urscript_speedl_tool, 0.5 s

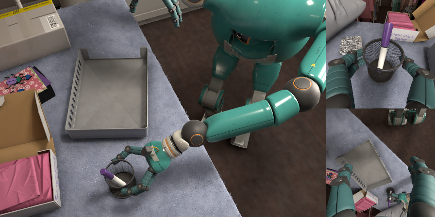R -27 636 753, 0 100 0, 92 0 -38, 126, tips 0 -75 146, 12 74 147, -12 74 147. L -115 834 320, -84 43 -34, -39 -2 92, 77, tips 0 52 146, 12 -42 147, -12 -42 147. Camera 910, 0 84 55, 100 0 0

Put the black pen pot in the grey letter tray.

speedl(in_tool([0.000, 0.000, 0.000, 0.00, 0.00, 0.00]), a=5) # right
rq_move(0) # right
set_thumb([0.000, 0.000, 0.000]) # right
set_index([0.000, 0.000, 0.000]) # right
set_middle([0.000, 0.000, 0.000]) # right
speedl(in_tool([0.000, 0.000, 0.000, 0.00, 0.00, 0.00]), a=5) # left
rq_move(138) # left
set_thumb([0.000, -0.029, -0.004]) # left
set_index([0.000, 0.026, -0.004]) # left
set_middle([0.000, 0.026, -0.004]) # left
